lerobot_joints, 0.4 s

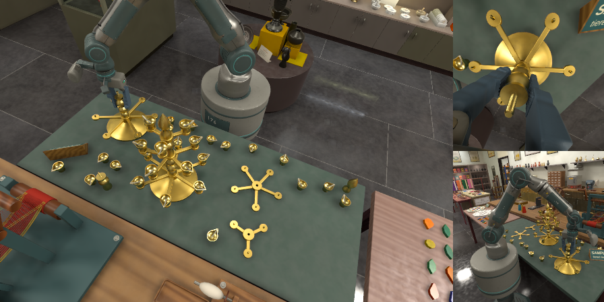R joints 37 29 107 1 44 117, 447 -316 131, 0 1 -100, 43 -90 -1, 34. Torso joints 158. Base. Camera 869 425 878, -53 -26 -81, -54 83 9
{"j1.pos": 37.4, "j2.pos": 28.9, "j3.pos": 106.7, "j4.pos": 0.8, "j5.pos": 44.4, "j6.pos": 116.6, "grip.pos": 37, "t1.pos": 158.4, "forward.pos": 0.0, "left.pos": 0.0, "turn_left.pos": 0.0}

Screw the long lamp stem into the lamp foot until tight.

{"j1.pos": 38.4, "j2.pos": 27.7, "j3.pos": 108.9, "j4.pos": 0.9, "j5.pos": 43.0, "j6.pos": 156.9, "grip.pos": 0, "t1.pos": 158.4, "forward.pos": 0.2, "left.pos": 0.2, "turn_left.pos": 0.0}
